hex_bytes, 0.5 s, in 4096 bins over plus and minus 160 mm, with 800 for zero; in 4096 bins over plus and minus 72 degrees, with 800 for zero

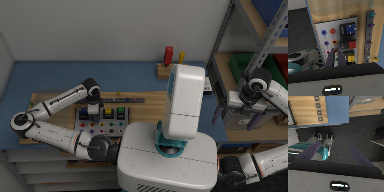R 403 818 533, 0 100 0, 99 0 -16, 128. L -172 1088 707, 1 100 1, -7 -1 100, 11. Base. Camera 2030, 5 78 62, 100 -7 0

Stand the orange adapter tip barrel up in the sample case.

8008008008008008000009247D388A804801800FF6800800800
